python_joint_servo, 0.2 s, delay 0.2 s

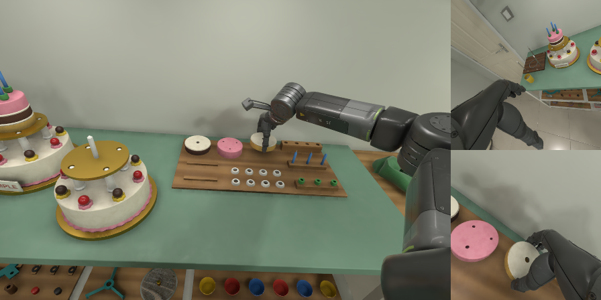R joints 123 70 -122 82 -110 57 -127, 567 -545 61, 0 0 -100, 83 -56 0, 79, tips 16 1 125, 21 95 126, 4 95 125, -12 91 121, -28 105 102. L joints 149 65 -98 94 96 -94 28, 462 371 356, 0 0 -100, -100 0 0, 96, tips 15 12 123, 21 -106 124, 4 -106 125, -13 -107 122, -28 -104 102. Torso joints 196. Base. Head -35 30. Camera 140 -53 475, 63 -50 -59, -57 -82 8
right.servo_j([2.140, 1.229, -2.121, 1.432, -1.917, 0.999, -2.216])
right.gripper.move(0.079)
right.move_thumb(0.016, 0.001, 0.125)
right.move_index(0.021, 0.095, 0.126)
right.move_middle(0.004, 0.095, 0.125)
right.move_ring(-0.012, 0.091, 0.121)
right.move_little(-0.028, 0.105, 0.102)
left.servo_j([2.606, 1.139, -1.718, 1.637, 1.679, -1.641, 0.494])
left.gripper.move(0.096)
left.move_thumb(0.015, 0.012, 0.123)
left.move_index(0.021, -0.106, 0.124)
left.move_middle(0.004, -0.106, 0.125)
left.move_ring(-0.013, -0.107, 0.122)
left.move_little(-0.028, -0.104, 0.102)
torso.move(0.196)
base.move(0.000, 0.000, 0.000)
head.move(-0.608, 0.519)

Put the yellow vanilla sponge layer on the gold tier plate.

right.servo_j([2.233, 1.127, -2.082, 1.605, -1.908, 1.160, -2.097])
right.gripper.move(0.064)
right.move_thumb(0.016, 0.018, 0.125)
right.move_index(0.021, 0.086, 0.127)
right.move_middle(0.004, 0.088, 0.125)
right.move_ring(-0.012, 0.088, 0.121)
right.move_little(-0.028, 0.106, 0.101)
left.servo_j([2.603, 1.140, -1.720, 1.638, 1.678, -1.638, 0.495])
torso.move(0.197)
